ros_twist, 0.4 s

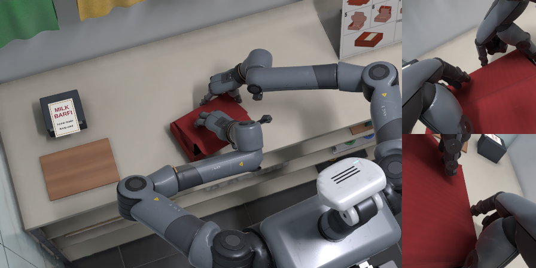R 585 -38 62, -10 -1 -100, 42 90 -5, 72, tips 16 -13 122, 29 107 123, 6 44 75, -13 40 67. L 473 27 125, -2 -1 -100, -94 -35 2, 96, tips 15 20 119, 29 -106 124, 6 -107 125, -18 -107 121. Base. Camera -21 435 1779, 29 -20 -94, -42 -91 6

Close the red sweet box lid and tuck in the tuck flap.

right_twist: {linear: {x: 0.000, y: 0.000, z: 0.000}, angular: {x: 0.00, y: 0.00, z: 0.00}}
right_gripper: {position: 0.070}
right_thumb: {thumb_x: 0.000, thumb_y: 0.000, thumb_z: 0.000}
right_index: {index_x: 0.000, index_y: 0.000, index_z: 0.000}
right_middle: {middle_x: 0.000, middle_y: 0.000, middle_z: 0.000}
right_ring: {ring_x: 0.000, ring_y: 0.000, ring_z: 0.000}
left_twist: {linear: {x: 0.008, y: 0.000, z: -0.048}, angular: {x: 0.20, y: -0.49, z: -0.01}}
left_gripper: {position: 0.094}
left_thumb: {thumb_x: 0.003, thumb_y: -0.014, thumb_z: 0.004}
left_index: {index_x: 0.000, index_y: 0.000, index_z: 0.000}
left_middle: {middle_x: 0.000, middle_y: 0.000, middle_z: 0.000}
left_ring: {ring_x: 0.000, ring_y: 0.000, ring_z: 0.000}
cmd_vel: {linear: {x: 0.000, y: 0.000}, angular: {z: 0.000}}
